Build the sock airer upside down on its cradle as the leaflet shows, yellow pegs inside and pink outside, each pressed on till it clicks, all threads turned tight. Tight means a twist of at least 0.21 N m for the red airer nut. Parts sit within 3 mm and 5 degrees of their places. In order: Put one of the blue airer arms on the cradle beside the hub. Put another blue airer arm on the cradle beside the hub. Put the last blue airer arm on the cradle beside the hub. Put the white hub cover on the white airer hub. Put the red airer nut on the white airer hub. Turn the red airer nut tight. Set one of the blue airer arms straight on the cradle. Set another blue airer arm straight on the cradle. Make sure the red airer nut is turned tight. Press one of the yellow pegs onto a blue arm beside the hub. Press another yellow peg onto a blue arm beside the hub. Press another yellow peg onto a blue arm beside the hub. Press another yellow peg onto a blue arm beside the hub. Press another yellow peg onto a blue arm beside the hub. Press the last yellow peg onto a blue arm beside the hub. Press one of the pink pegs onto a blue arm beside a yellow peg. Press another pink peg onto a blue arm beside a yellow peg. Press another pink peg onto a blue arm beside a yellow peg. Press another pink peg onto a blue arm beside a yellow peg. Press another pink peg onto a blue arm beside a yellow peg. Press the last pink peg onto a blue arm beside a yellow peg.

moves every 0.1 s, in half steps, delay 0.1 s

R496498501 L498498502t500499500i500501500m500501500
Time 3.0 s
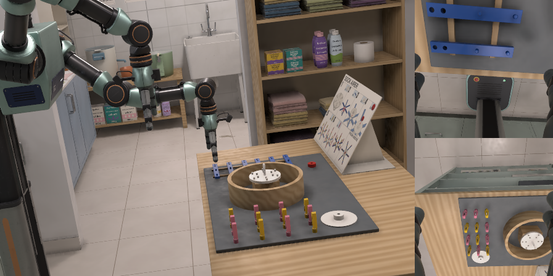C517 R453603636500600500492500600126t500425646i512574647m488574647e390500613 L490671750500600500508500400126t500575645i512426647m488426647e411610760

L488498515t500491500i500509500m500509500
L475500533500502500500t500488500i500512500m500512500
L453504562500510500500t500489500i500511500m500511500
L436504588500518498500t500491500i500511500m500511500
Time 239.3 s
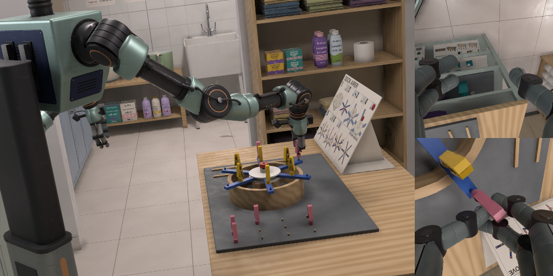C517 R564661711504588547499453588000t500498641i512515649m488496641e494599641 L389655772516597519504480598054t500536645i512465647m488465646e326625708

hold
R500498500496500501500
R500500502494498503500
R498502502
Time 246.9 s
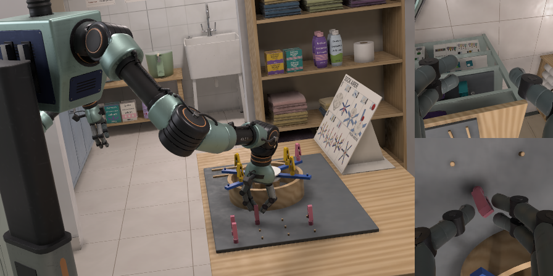C517 R521681643486598513417481553016t500483646i512515647m488517647e479598579 L389655772516597519504480598054t500536645i512465647m488465646e326625708

Rt500505500i500494500m500495500
Rt500505500i500494500m500495500
Rt500501500i500499500m500495500
R498494500i500499499m500495500
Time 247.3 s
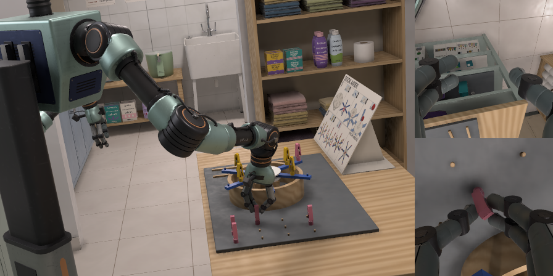C517 R521682643486598513417481553007t500487646i512511648m488511647e479598580 L389655772516597519504480598054t500536645i512465647m488465646e326625708

R498480500m500495500
R496462503500506500500m500495500
R482434516498526500500t500514494i500489496m500492496
R466414530496550497500t500525487i500480491m500485491
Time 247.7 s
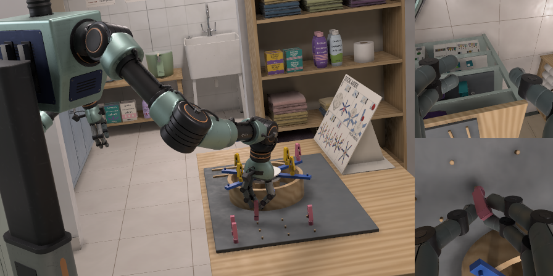C517 R521677644486598513419481556005t500486646i512511647m488506647e481596578 L389655772516597519504480598054t500536645i512465647m488465646e326625708

R451422546494566497500t500532480i500473486m500479487
R444440557494576499500t500528482i500471484m500484490
R445454567496582499500t500526483i500469483m500487492
R448462574500584498500t500525484
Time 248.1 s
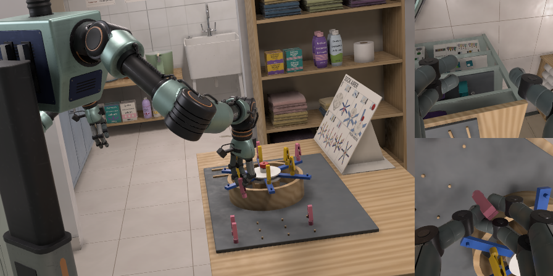C517 R512663654495599514453485587000t500493643i512512647m488497641e484587574 L389655772516597519504480598054t500536645i512465647m488465646e326625708

R451470582502588498500
R456474585502586498500
R460478587504584499500
R466482590506584497500
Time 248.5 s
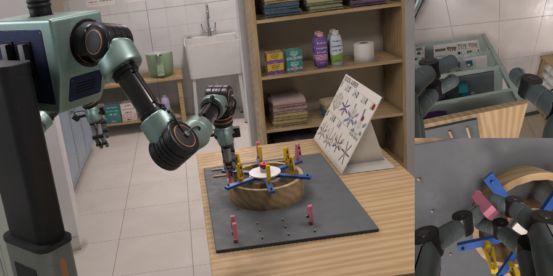C517 R503657670505599515510484598000t500493643i512512647m488497641e471609587 L389655772516597519504480598054t500536645i512465647m488465646e326625708

R473484595508588497500
R478484602512590500500
R487488609514592498500
R495492610516586498500
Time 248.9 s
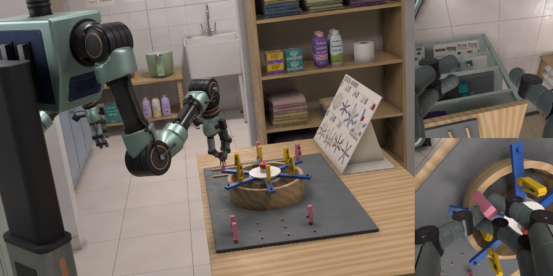C517 R499654691515598516565478572000t500493643i512512647m488497641e450626617 L389655772516597519504480598054t500536645i512465647m488465646e326625708

R501496595512560498500
R507502570506532497500t500524485i500468482
R507510539502514498500
R504514513
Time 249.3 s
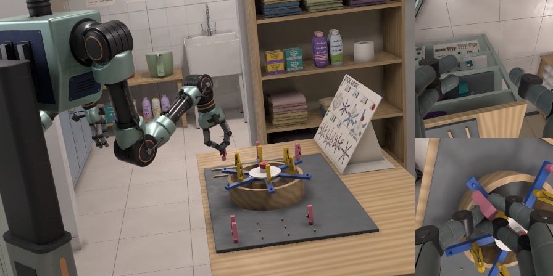C517 R499653708522596515586474543000t500493643i512512647m488497641e438625641 L388655772516597519504480598054t500536645i512465647m488465646e326625708

R502510498
hold
hold
hold
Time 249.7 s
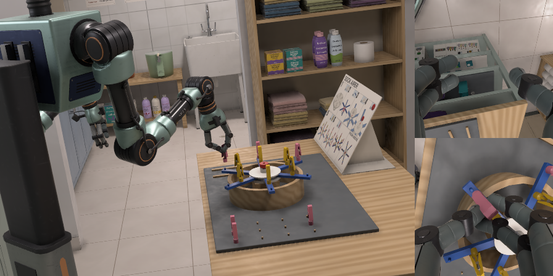C517 R500656709522596515587473541000t500493643i512512647m488496641e438625643 L389655772516597519504480598054t500536645i512465647m488465646e326625708

hold
hold
hold
R501498496
hold
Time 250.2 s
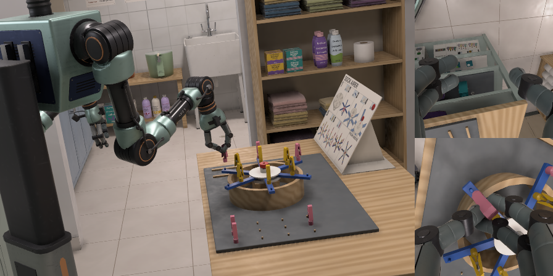C517 R500656710522596515587473541000t500493643i512512647m488496641e438625643 L389655772516597519504480598054t500536645i512465647m488465646e326625708

Rt500524486i500467481
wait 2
R496506497502500498500
R492516497
R490522497502502498500
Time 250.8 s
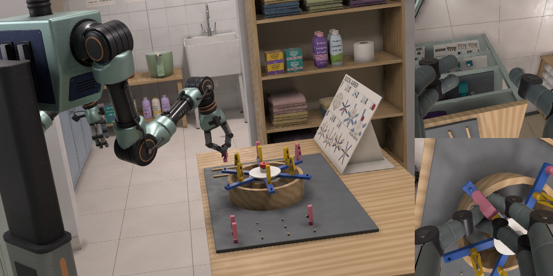C517 R500656710523596516587473541000t500492644i512512647m488496641e438625642 L389655772516597519504480598054t500536645i512465647m488465646e326625708

R494520497502502500500
R498518498
R500514498
R500514498
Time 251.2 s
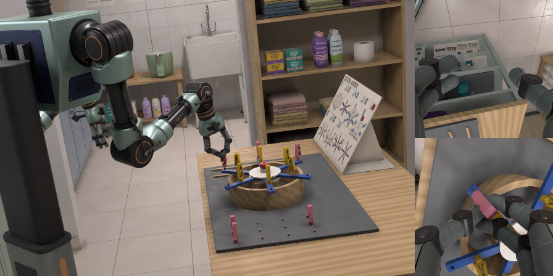C517 R499661709523596517587472540000t500492644i512512647m488496641e436625641 L388655772516597519504480598054t500536645i512465647m488465646e326625708

R499516496
R499520496498498502500t500523487i500467480
R499524496
R501522496
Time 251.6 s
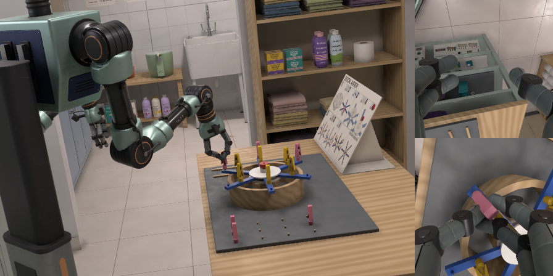C517 R499662709523596517587472540000t500493643i512512647m488496641e436625640 L388655772516597519504480598054t500536645i512465647m488465646e326625708

hold
hold
hold
R499508496t500513494i500480491m500493497
R500502498500500500500t500501500i500498500m500499500
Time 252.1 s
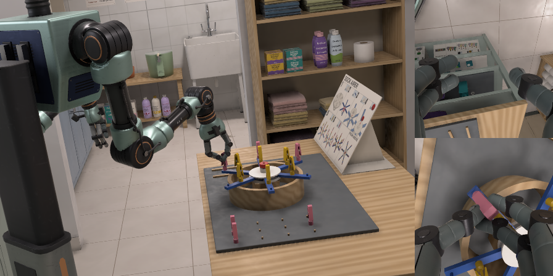C517 R499663709523596517587472541000t500493643i512512647m488496641e437626640 L388655772516597519504480598054t500536645i512465647m488465646e326625708

R500500498t500499500i500501500m500501500
R500498498t500498500i500502500m500502500
Rt500497499i500503499m500503499
R498492498t500492500i500506499m500512501
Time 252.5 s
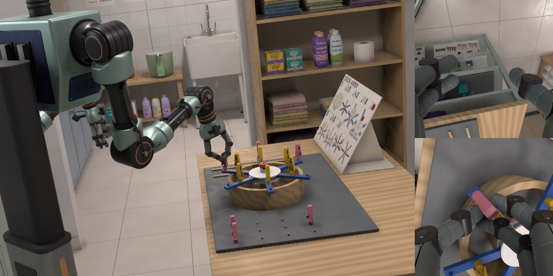C517 R499663709523596517587472541000t500491644i512514648m488498642e436626640 L389655772516597519504480598054t500536645i512465647m488465646e326625708

R499472496498500502500t500486501i500512498m500521503
R499446492496496503500t500488502i500510499m500521504
R503430466489478507500i500505500m500515504
R505430434485454508500t500496501m500508502
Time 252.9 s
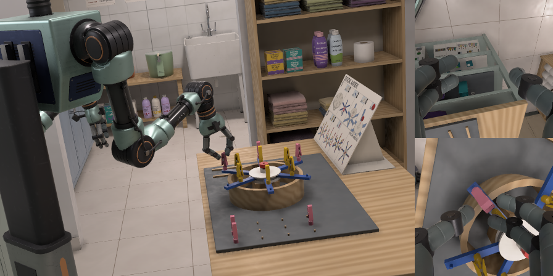C517 R499658709522596516587474542023t500479644i512523646m488515644e437625641 L389655772516597519504480598054t500536645i512465647m488465646e326625708

R509454400481428504500m500504501
R508484378480410501500
R508508366476400501500m500502500
R505518370473400503500
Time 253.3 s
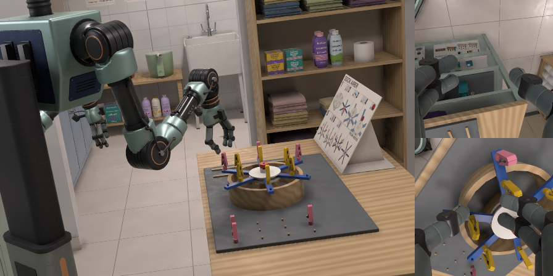C517 R500649695514598512566481572031t500476645i512524647m488523646e451626626 L389655772516597519504480598054t500536645i512465647m488465646e326625708

R506526378471402508500
R506530382470402514500
R508534382475400521500
R506538382482402526500
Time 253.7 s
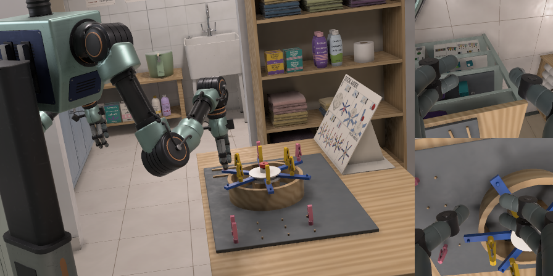C517 R501654666505600498494502600031t500475645i512524647m488524646e465617598 L389655772516597519504480598054t500536645i512465647m488465646e326625708

R506544378490400529500
R505548384498406530500
R505552402501426522500
R502556424502450514500
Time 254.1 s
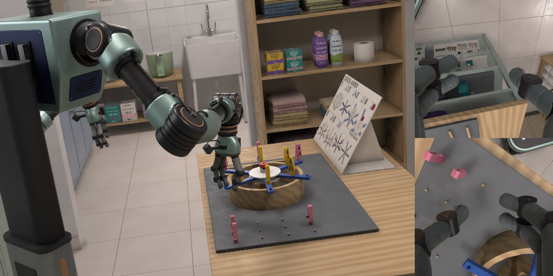C517 R502663641491599488431502572032t500475645i512524647m488524646e479594575 L389655772516597519504480598054t500536645i512465647m488465646e326625708

R500548458501476508500
R498534482500492502500
R497518496
hold
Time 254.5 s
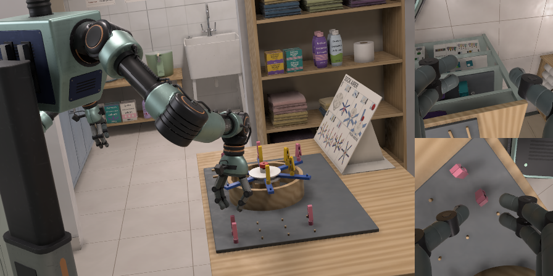C517 R503673631486598486416496554032t500475645i512524647m488524646e479589571 L389655772516597519504480598054t500536645i512465647m488465646e326625708

hold
hold
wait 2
R496496501
hold
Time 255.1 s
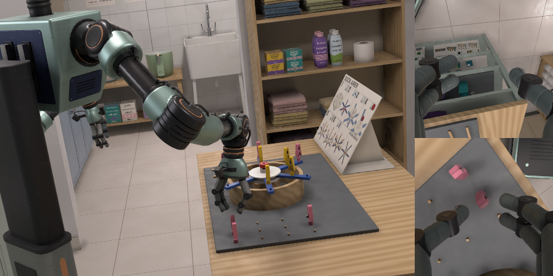C517 R502674630487598486416496554032t500475645i512524647m488524646e478590571 L389655772516597519504480598054t500536645i512465647m488465646e326625708

R498498500
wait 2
R500514500500496500500t500504500i500496500m500497500
R504530499500494500500t500505500i500495500m500496500
R502538500t500505500i500495500m500496500
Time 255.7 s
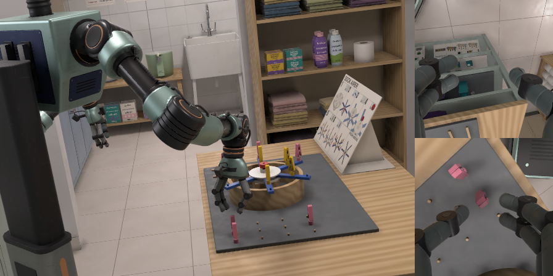C517 R503675631487598486416496554031t500476645i512524647m488524646e477592571 L389655772516597519504480598054t500536645i512465647m488465646e326625708

R498532500498498500500t500505500i500495500m500496500
R496522499t500505500i500495500m500496500
R498510498t500505500i500495500m500496500
Rt500505500i500495500m500496500
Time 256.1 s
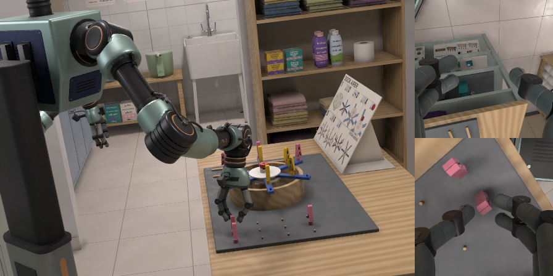C517 R503682631487598485415496552019t500482645i512518647m488519646e471600575 L389655772516597519504480598054t500536645i512465647m488465646e326625708

Rt500505500i500495500m500496500
Rt500505500i500495500m500496500
Rt500505500i500495500m500496500
R496496499t500499500i500499500m500496501
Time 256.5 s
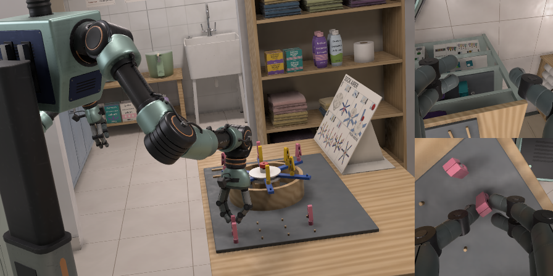C517 R503682631487598485415497552009t500488646i512513647m488515646e471600575 L389655772516597519504480598054t500536645i512465647m488465646e326625708

R496482499m500496500
R502462502502504498500t500499499m500495500
R522436515503526494500m500494500
R544420532505550493500m500495500
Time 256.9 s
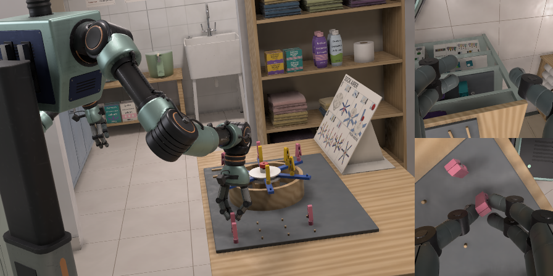C517 R503679631487598486415497553007t500487646i512512647m488510647e474597573 L389655772516597519504480598054t500536645i512465647m488465646e326625708

R566424549507576491500i500498499m500499500
R581438559510596489500t500513494i500488495m500492495
R588456564511604491500t500524487i500480490m500484490
R592462567513604496500t500530481i500474486m500478487
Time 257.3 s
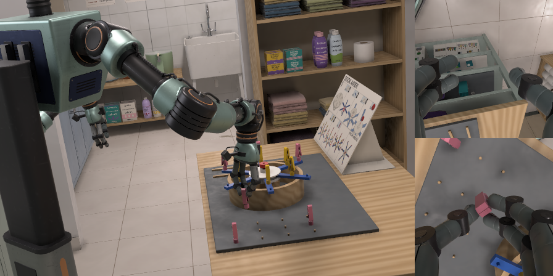C517 R516664640489599496450498587003t500488645i512511647m488505646e486586575 L389655772516597519504480598054t500536645i512465647m488465646e326625708

R592468567512604500500t500527484i500473486m500484491
R594472569514604502500t500525485
R593478571513604506500i500472485
R595478571515604510500i500471485
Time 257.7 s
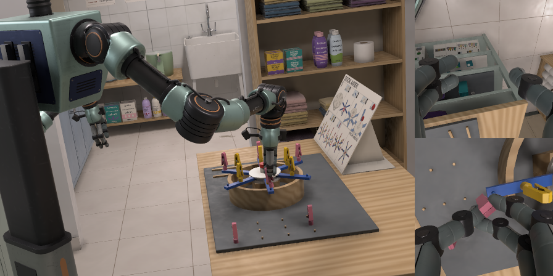C517 R536658654492599511521491597000t500493643i512512647m488497641e489594586 L389655772516597519504480598054t500536645i512465647m488465646e326625708

R595482571516602514500
R590484567514590514500
R579490559511564510500
R560498546505536505500
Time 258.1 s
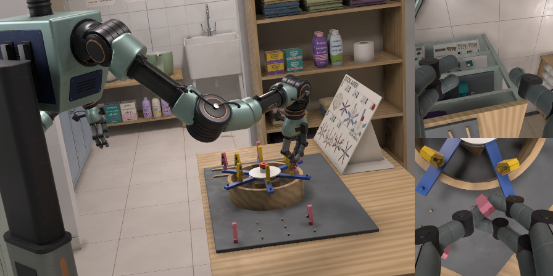C517 R556654669495596526580488559000t500493643i512512647m488497641e494599606 L389655772516597519504480598054t500536645i512465647m488465646e326625708

R533508525502514500500
R511512510
R498508498
R496502497
